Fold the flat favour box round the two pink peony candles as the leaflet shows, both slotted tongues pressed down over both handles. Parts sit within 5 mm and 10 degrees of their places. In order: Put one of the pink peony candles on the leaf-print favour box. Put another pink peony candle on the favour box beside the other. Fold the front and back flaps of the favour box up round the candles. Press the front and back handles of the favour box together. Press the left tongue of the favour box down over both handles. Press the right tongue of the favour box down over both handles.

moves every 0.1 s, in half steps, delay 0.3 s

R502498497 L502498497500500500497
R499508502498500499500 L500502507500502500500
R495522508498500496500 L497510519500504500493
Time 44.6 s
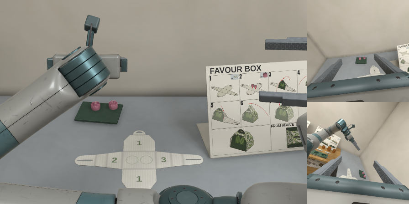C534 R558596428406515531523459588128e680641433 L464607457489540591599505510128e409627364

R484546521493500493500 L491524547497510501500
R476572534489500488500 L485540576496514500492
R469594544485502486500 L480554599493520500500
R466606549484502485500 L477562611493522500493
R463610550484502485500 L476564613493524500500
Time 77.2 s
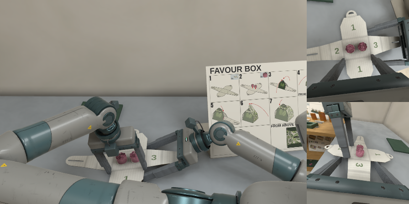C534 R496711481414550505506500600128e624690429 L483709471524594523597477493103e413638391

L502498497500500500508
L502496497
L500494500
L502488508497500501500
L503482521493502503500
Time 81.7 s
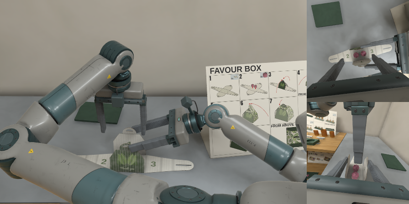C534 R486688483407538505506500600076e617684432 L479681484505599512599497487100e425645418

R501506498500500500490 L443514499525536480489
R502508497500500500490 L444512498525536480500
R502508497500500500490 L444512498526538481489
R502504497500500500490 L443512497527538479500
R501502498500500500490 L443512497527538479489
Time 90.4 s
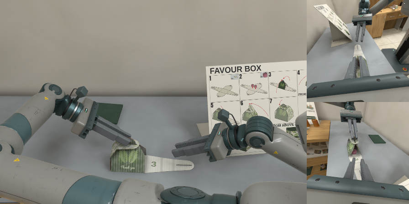C534 R522694476423553535542501591020e647691428 L484690483585553496495500400012e416644401

R561544482497532493500 L501498498499500497500
R539558487498520496500
R520560491
R510556495498504499500
R504536498
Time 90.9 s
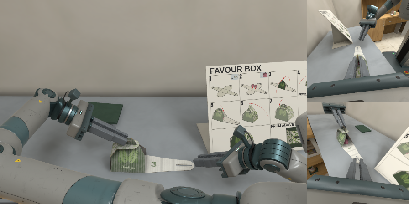C534 R538701471438556554566500575013e653702420 L482690483588547495494500400012e417645402

R501520498
R501508498
hold
hold
hold
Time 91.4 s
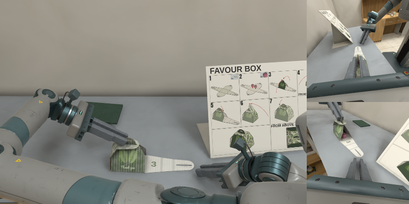C534 R539710471440557556568500573013e654708414 L482690483588547495494500400012e417645402

L502498497502500501488
hold
hold
L501496498
hold
L501494498
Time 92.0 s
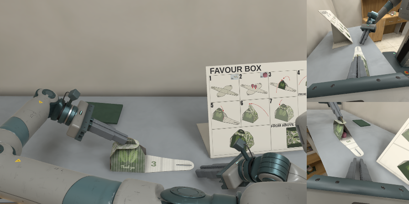C534 R540711471440557556568500573013e654708414 L482690483588547495494500400002e417645402

L502492497
L502484497
L502478497
L502472497
R499498497 L502468497
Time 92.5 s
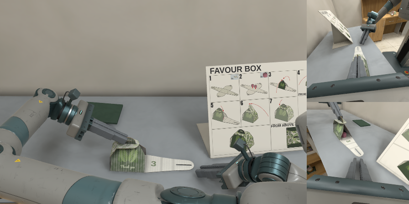C534 R539710471440557556568500573013e654708414 L482689483588547495494501400002e417645402

R494498506 L501468498
R485498512 L501470498
R479498522501500498500 L501480498
R474498526e473484520
R474496526 L502506497
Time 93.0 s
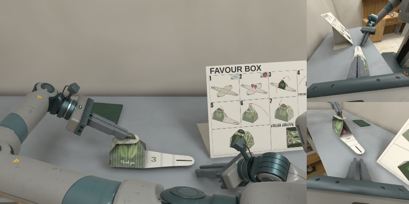C534 R539711472440557556568501573013e654708414 L482684483588547495495501400002e416644401

R476494523 L502518497
R480490516 L502530497
R483486508502498501500 L501532498
R485480502502494501500 L501528498
R486478500 L501522498
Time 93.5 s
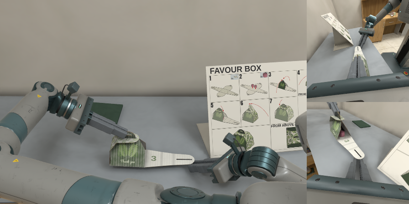C534 R534710477440558556568500573013e649705418 L482685483588547495494501400002e416644401

R486476500500494500500 L502512497
R481476500500492500500
R477472502500482500500
R469470504500472500500
R456470510500464500500 L501498498
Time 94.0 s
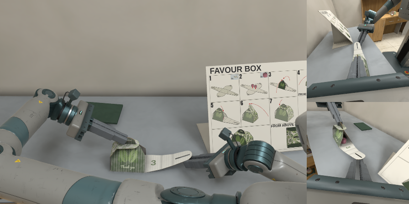C534 R530707478439558554566500575013e646703420 L482690483588547495494501400002e417645402

R442472508500458500500
R432474509500456500500
R429474507500454500500
R429472507499452502500
R430472505499452502500
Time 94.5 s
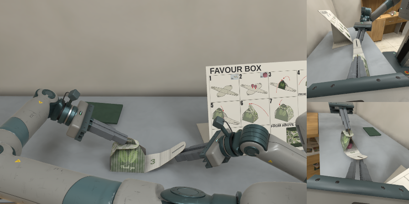C534 R520701480427558537545499589013e644691429 L482690483588547495494501400002e417645402

R433474505501456503500
R436478504502460501500 L502498497
R440484502502472501500
R442486501502484501500
R446486499
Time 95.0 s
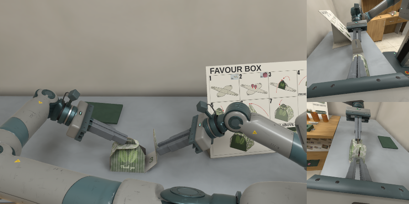C534 R505697482419558511513500599013e632679435 L482690483588547496495501400002e417645401

R452478500
R458470499500500500500
R464462501
R467460500
R469460499
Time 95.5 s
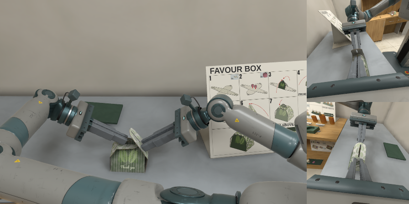C534 R494694482418558505506500600013e622675436 L482690483588547495495501400002e417645401

R469466499
R471476498
R475486498
R481498500
hold
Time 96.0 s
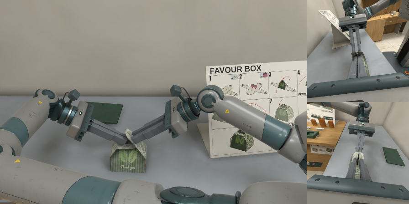C534 R487687483418558504506500600013e614669438 L482690483588547495495501400002e417645401

hold
hold
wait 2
R497502498 L502498497500500500528
R495506497 L502498497500500500540
R492510497 L499496497500500500540
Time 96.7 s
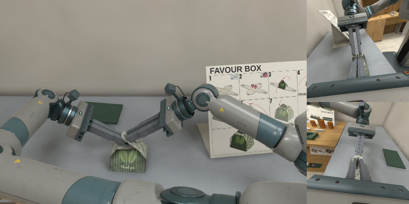C534 R484686483418558505506500600013e610667437 L482690483588547495495501400002e417645401

R492516497 L497494498500502500520
R495516497 L486490500
R498514496 L476482501
R499512497 L464470501
R501510498 L455460500500500500509
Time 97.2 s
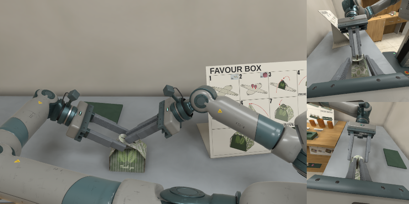C534 R483688483418558505506500600013e609668437 L482690483588547495494500400062e417645401

L451450499
L451442499500500500513
R507494497 L452434500
R511484498500500500515 L455430500500500500506
R524470496 L463438498
